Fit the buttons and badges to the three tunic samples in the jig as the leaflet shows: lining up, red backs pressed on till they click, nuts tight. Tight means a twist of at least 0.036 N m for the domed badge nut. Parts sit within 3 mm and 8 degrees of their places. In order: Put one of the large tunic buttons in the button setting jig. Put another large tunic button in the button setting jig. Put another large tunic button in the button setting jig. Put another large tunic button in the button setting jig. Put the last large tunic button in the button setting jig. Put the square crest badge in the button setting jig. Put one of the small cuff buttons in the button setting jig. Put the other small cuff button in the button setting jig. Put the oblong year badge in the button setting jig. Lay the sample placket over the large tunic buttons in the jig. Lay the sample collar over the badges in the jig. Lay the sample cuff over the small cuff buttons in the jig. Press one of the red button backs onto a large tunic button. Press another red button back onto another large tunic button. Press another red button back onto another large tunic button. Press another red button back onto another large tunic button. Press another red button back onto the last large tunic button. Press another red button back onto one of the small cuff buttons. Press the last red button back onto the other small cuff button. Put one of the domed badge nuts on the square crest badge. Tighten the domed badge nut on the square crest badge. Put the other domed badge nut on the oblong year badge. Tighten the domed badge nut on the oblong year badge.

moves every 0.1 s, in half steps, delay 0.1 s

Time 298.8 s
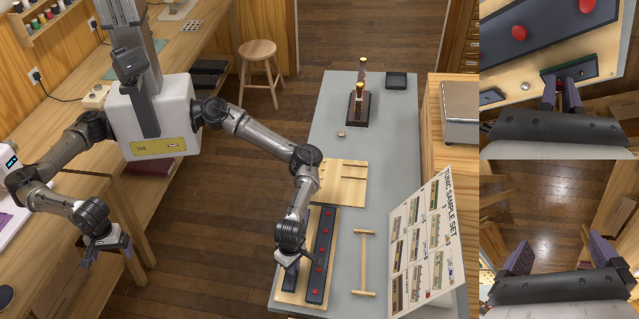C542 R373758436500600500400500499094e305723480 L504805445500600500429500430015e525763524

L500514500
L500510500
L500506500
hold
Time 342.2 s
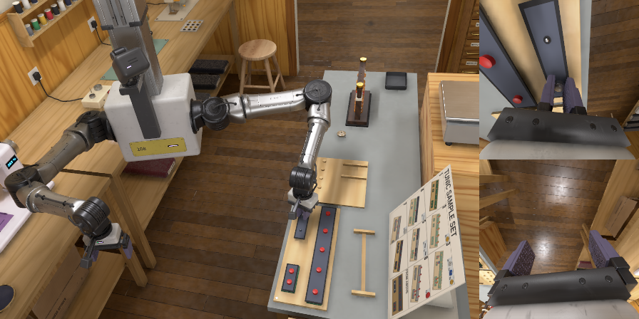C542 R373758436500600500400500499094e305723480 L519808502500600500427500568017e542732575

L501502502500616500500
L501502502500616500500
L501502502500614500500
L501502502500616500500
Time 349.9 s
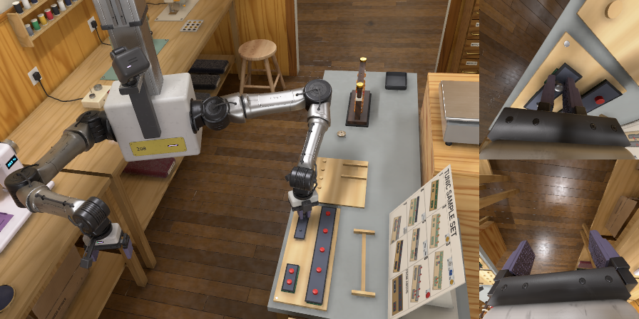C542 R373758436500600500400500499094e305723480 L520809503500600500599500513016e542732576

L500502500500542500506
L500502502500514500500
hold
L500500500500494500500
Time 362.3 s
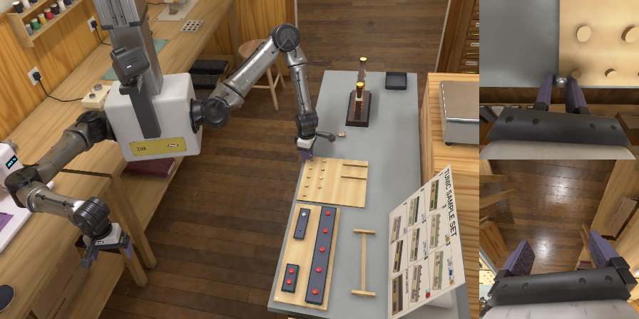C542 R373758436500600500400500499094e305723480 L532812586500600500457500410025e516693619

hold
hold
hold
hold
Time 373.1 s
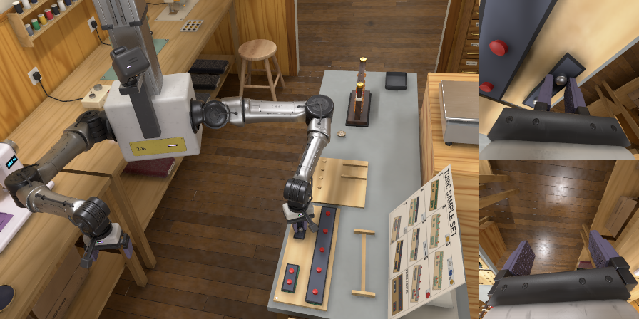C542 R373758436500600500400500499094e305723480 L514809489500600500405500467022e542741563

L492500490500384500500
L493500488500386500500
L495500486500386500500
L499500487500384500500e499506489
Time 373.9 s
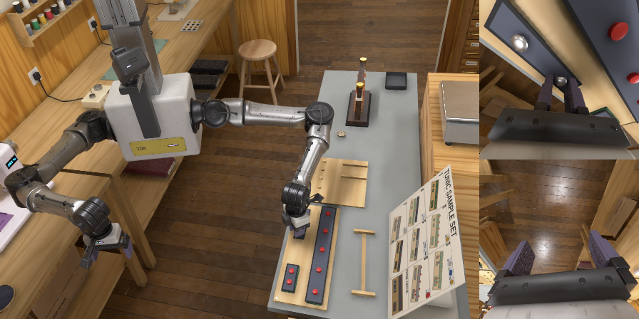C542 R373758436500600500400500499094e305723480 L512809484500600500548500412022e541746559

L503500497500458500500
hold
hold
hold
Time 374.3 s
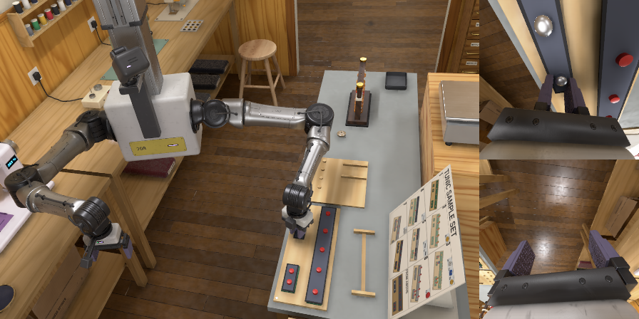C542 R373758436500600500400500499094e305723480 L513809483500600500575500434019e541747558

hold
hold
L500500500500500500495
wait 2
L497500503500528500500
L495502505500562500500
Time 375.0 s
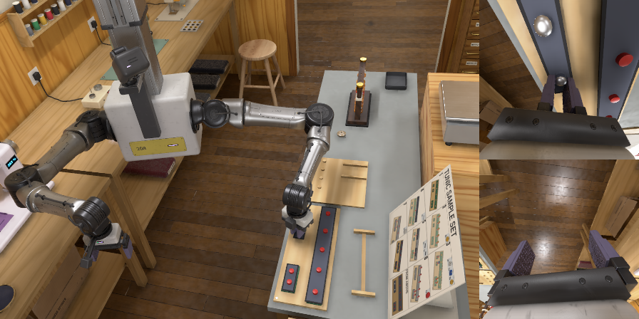C542 R373758436500600500400500499094e305723480 L513809483500600500574500432017e541746558

L496502509500588500500
L495502511500604500500
L497502514500614500500
L499502514500616502500
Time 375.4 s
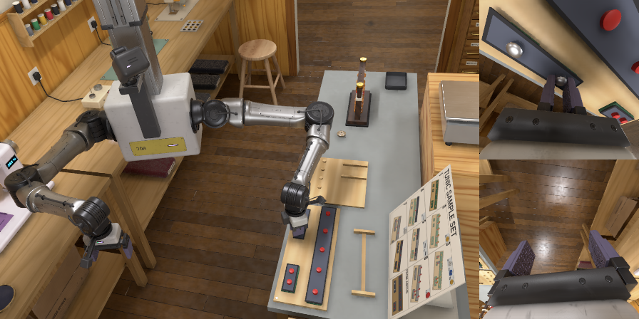C542 R373758436500600500400500499094e305723480 L512809485500600500513500401017e541745559

L502502515500616502500
L505502514500614500500
L507502512500614498500
L510502509502616500500
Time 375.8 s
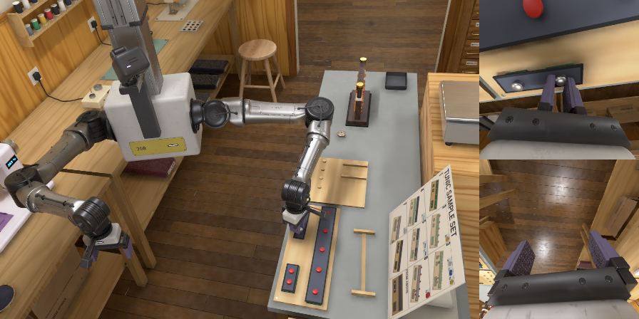C542 R373758436500600500400500499094e305723480 L513809488500600499432499426017e541742562

L511502507502616500500
L511502505500614500500
L512502501500614500500
L513502499500616500500
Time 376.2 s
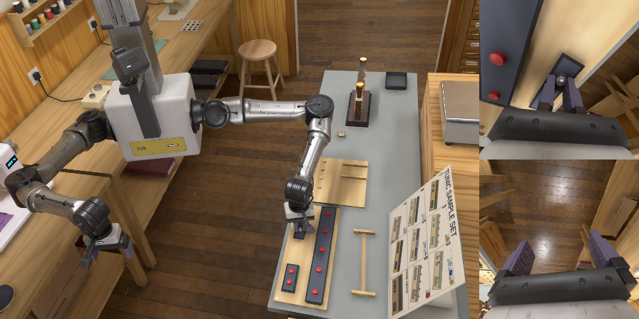C542 R373758436500600500400500499094e305723480 L515809489499600500400499504017e542740563

L511502497500616500500
L510502494500616500500
L508502492500614500500
L506502491498616500500
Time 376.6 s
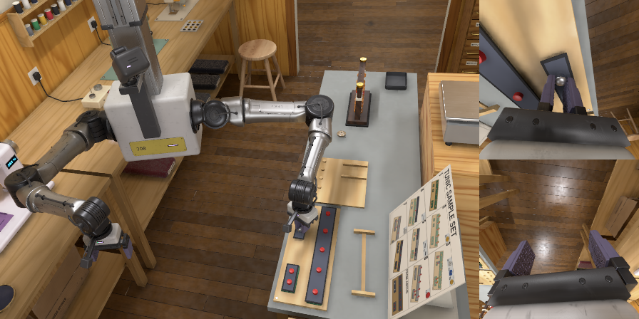C542 R373758436500600500400500499094e305723480 L518809488499600500439499579017e542741563

L503502488498616500500
L501502488500616498500
L497502489500614500500
L495502488500614500500
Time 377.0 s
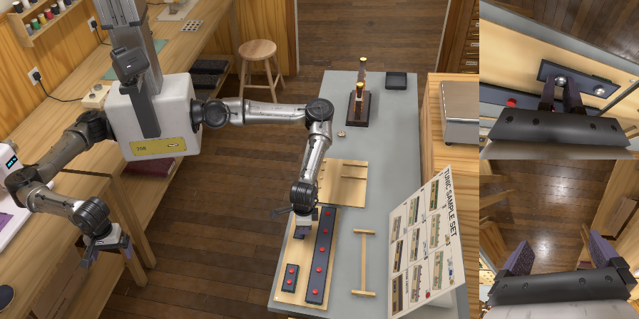C542 R373758436500600500400500499094e305723480 L518809485500600501522499598017e541743561

L492502490498616500500
L492502492498616500500
L489502493500614500500e500500492
L488502497500612500500e499500494
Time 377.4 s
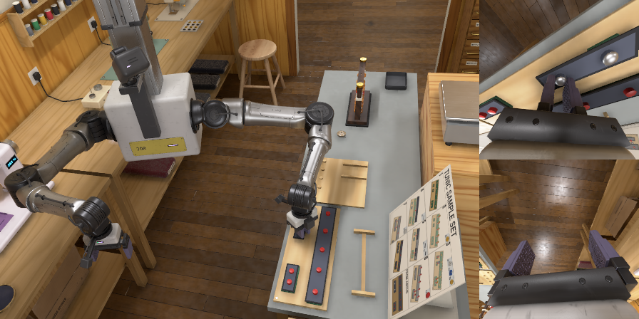C542 R373758436500600500400500499094e305723480 L516809483500600500589500546017e541746559

L490502500500596502500e499502496
L491502502500574502510
L494502501500542500506
hold
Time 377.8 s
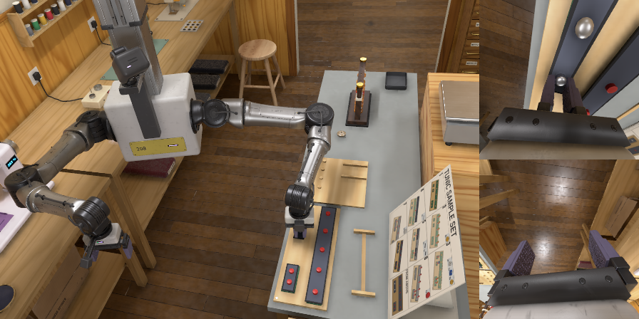C542 R373758436500600500400500499094e305723480 L514809483500600500599500484017e541746558

hold
hold
hold
L502498500500494500500
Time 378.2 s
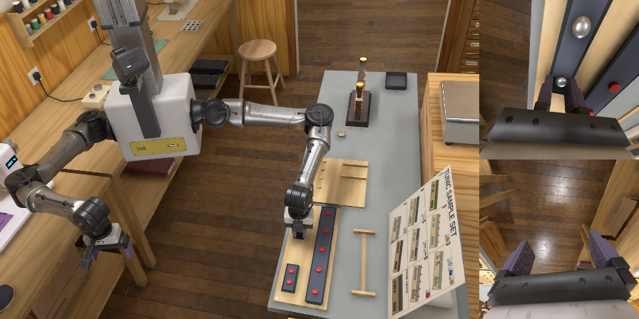C542 R373758436500600500400500499094e305723480 L514809483500600500598500481023e541746558

L504498499500470500500
L506500499500442500500
L510500502500414500500
L514500503500394500500
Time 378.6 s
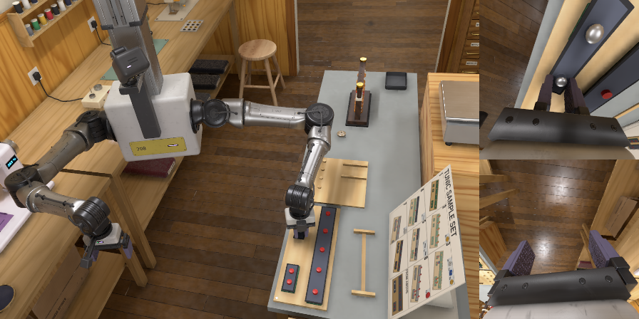C542 R373758436500600500400500499094e305723480 L515809483500600500599500512023e541746558

L513500505500386500500
L510500509500386500500
L507498512500384500500
L505500512500384500500
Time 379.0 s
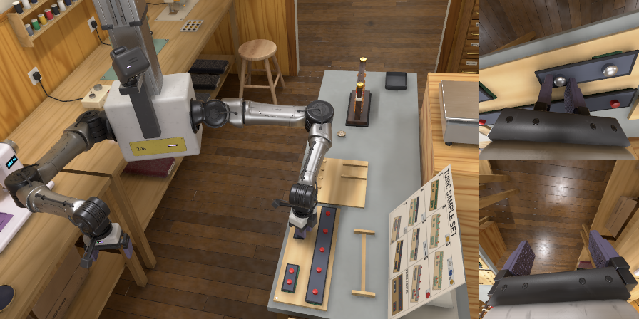C542 R373758436500600500400500499094e305723480 L518809484500600500556500583023e541744560

L503500513500386498500
L499500512500386500500
L497500512500384500500
L495500513502384500500
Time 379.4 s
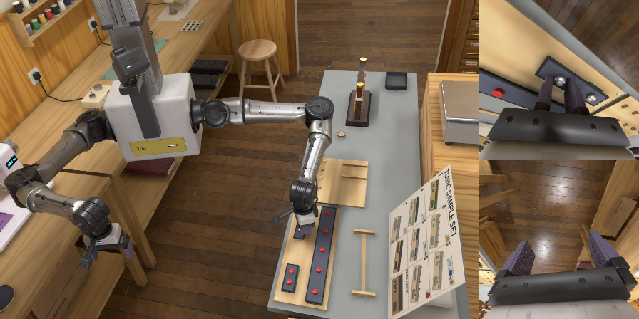C542 R373758436500600500400500499094e305723480 L518809487500600500473500596023e541742562

L491500510502384500500
L490500508500386500500
L488500505500386500500
L487500503500384500500
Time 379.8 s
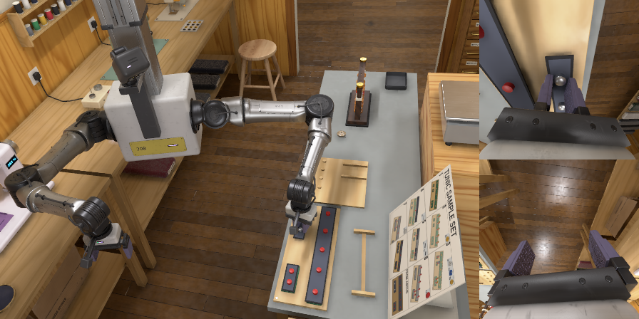C542 R373758436500600500400500499094e305723480 L516809489500600500409500541023e542740563

L487500501500384500500
L486498499500384500500
L487498495500386500500
L490500491500386500500
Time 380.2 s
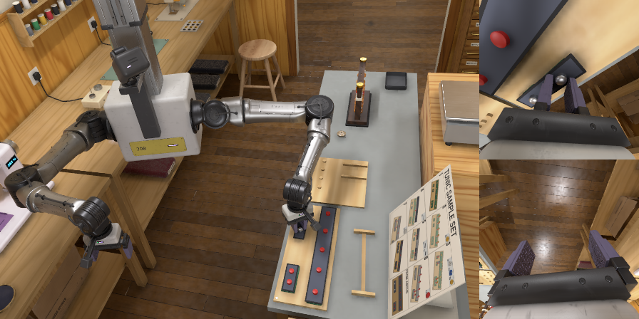C542 R373758436500600500400500499094e305723480 L513809489500600500410500456023e542741563

L492500490500384500500
L494500490500384500500
L497500487500386500500
L499500485500386500500
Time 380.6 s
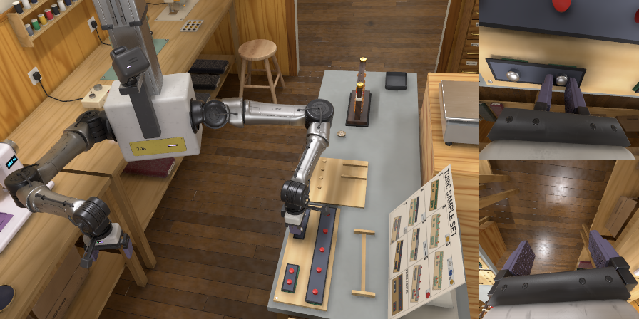C542 R373758436500600500400500499094e305723480 L512809487500600500476500403023e541744561

L501500488500384500500
L503500488500388500500e499502489
L504500491500404500500
L506498493500426500489
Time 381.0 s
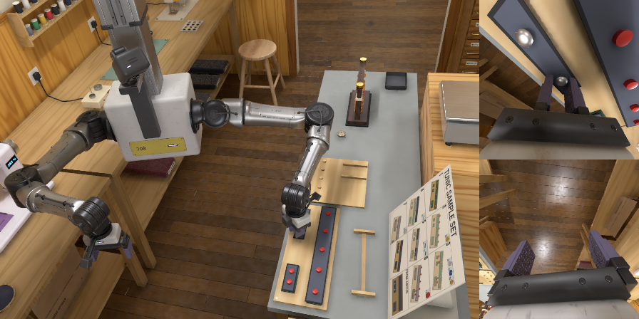C542 R373758436500600500400500499094e305723480 L512809484500600500556500417023e541746559

L505500497500458500500
hold
hold
hold
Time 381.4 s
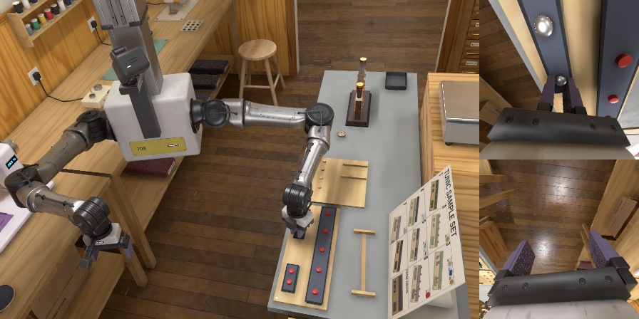C542 R373758436500600500400500499094e305723480 L513809483500600500576500435017e541746558

hold
L497502503500530500500
L495502505500562500500
L494502509500588500500
L495504511500604502500
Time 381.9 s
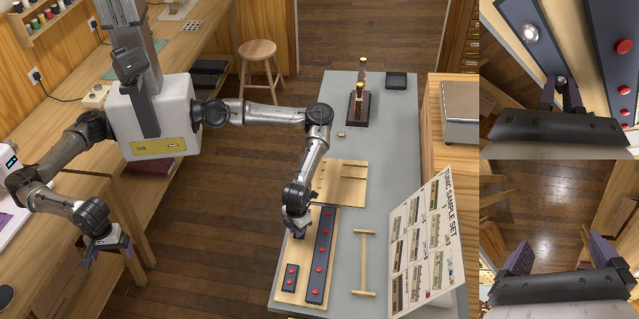C542 R373758436500600500400500499094e305723480 L512809484500600500552500415017e541746559

L497504514500612502500
L499504514500616500500
L501504515500616500500
L505504514502616500500
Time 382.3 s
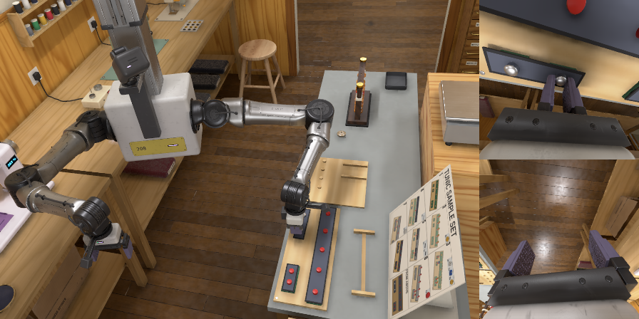C542 R373758436500600500400500499094e305723480 L512809487500600499470499405017e541744561

L507504512502614500500
L508504510500614500500
L510504509500616500500
L511504505502616500500
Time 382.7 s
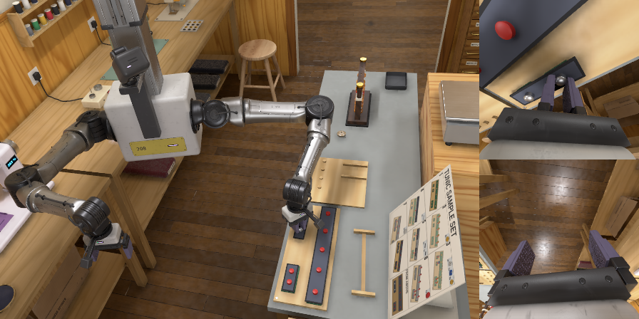C542 R373758436500600500400500499094e305723480 L514809489500600499408499462017e541741563

L512502503502614500500
L512502501500614500500
L511504497500616500500
L510502494500616498500
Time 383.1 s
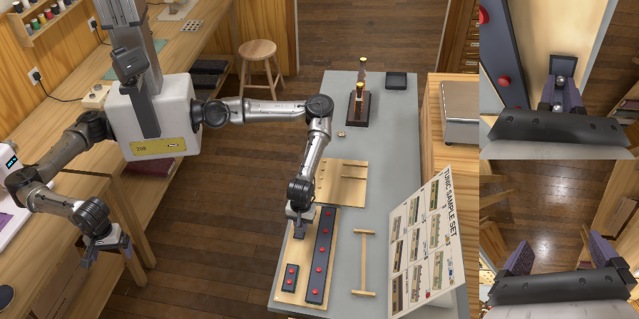C542 R373758436500600500400500499094e305723480 L516809489499600500411499546017e542740563

L508502492500616498500
L506502491500614500500
L505502489500614500500
L501502488500616500500
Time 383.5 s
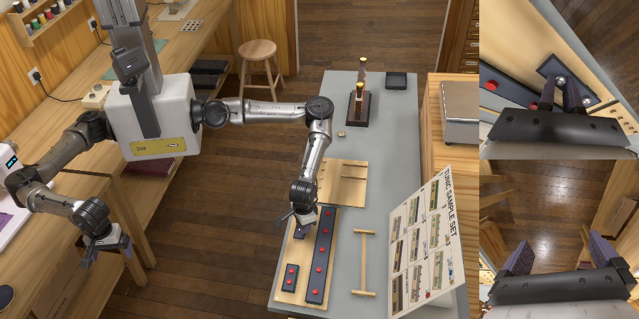C542 R373758436500600500400500499094e305723480 L518809487499600500478499598017e541742562

L499502489498616500500
L497502489498616500500
L494502490500614500500
L492502492500614500500
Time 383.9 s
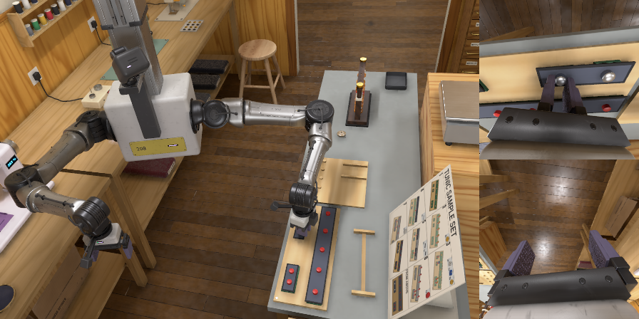C542 R373758436500600500400500499094e305723480 L517809484500600500561500579017e541744560

L489502493500616500500
L488502497500612500500
L488502499500596502500
L492502500500574502510
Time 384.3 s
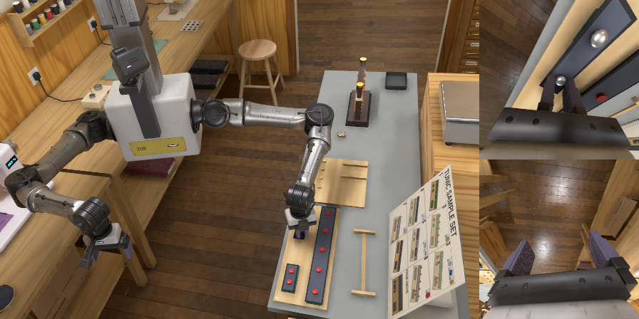C542 R373758436500600500400500499094e305723480 L515809483500600500600500508017e541747559

L494502501500542500506
L498502501500514500500
hold
L502500499500494500500
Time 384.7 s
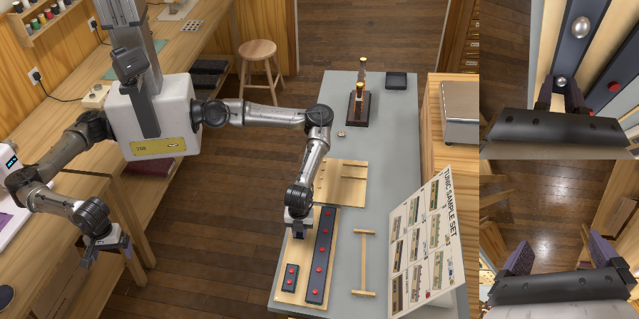C542 R373758436500600500400500499094e305723480 L514809483500600500598500481023e540747558

L502500499500472500500
L504500499500446500500
L510500502500420500500
L512500503500400500500
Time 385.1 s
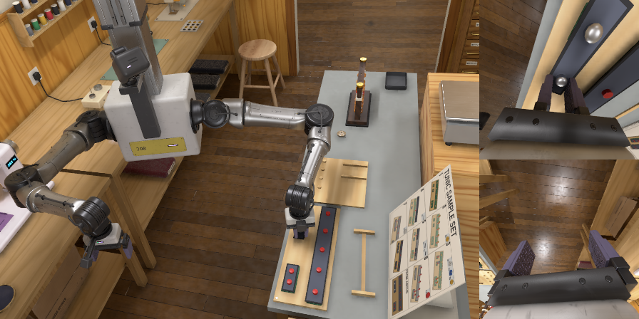C542 R373758436500600500400500499094e305723480 L515809483500600501600500509023e541747558

L511498505500392500500
L511498507500392500500
L508500510500392500500
L505500512500392500500
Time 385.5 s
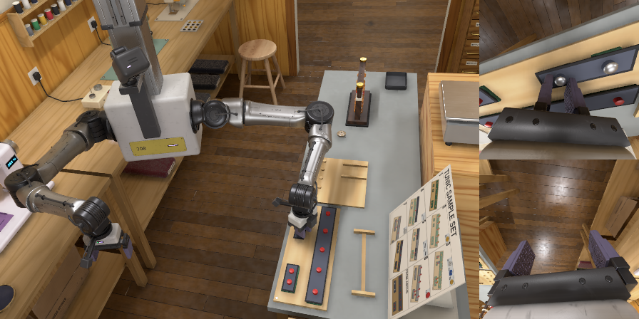C542 R373758436500600500400500499094e305723480 L518809484500600500562500578023e541745560

L503500511500394500500
L501500511500392498500
L499500512502392500500
L495500511500392500500
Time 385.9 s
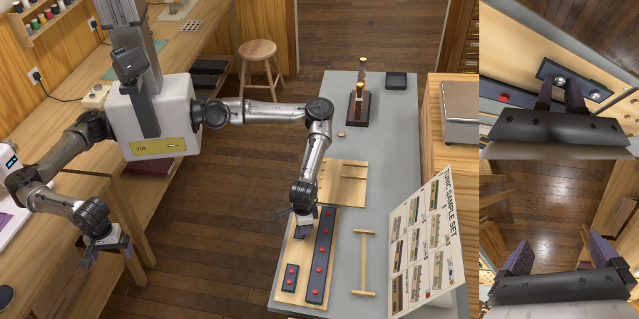C542 R373758436500600500400500499094e305723480 L518809486500600500486500599023e541743562

L493500511500392500500
L494500509500392500500
L492498508502392500500
L488498505502394500500
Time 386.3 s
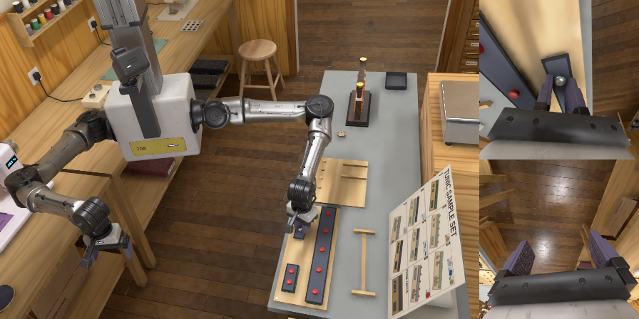C542 R373758436500600500400500499094e305723480 L517809489500600500418500557023e542741563

L487500503500394500500
L487502501500392500500
L488500497500392500500
L489500495500392500500
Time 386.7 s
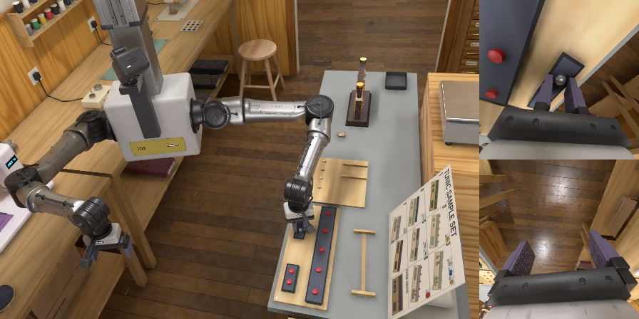C542 R373758436500600500400500499094e305723480 L514809489500600500402500480023e542741563

L489500493500392500500
L492500492500394500500
L494498492500410500500e500504492
L496500493500432500489e500500492
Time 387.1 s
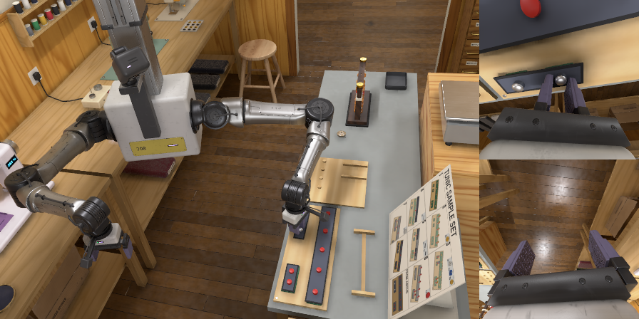C542 R373758436500600500400500499094e305723480 L512809488500600500446500416023e541743562

L499500496500462500500
hold
L500500500500498500500
hold
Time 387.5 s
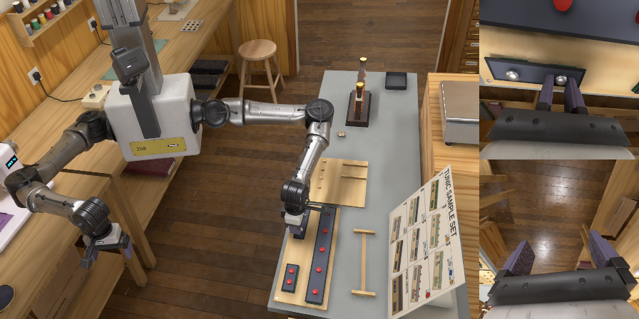C542 R373758436500600500400500499094e305723480 L512809487500600500467500406017e541743561

hold
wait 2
L501500504500528500500
L502500507500556500500
L506502508500580500500
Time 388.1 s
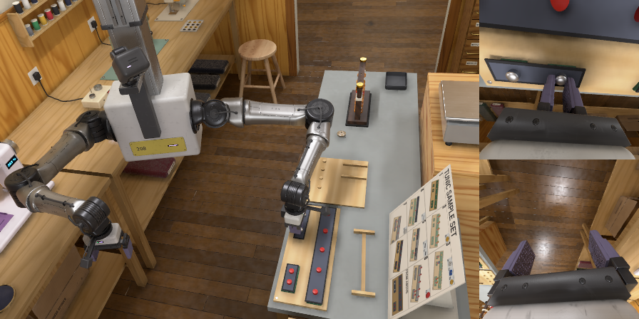C542 R373758436500600500400500499094e305723480 L512809487500600500460500409017e541743561

L508502508500596500500
L509502506500602500500
L511502507500604500500
L512502503500606500500
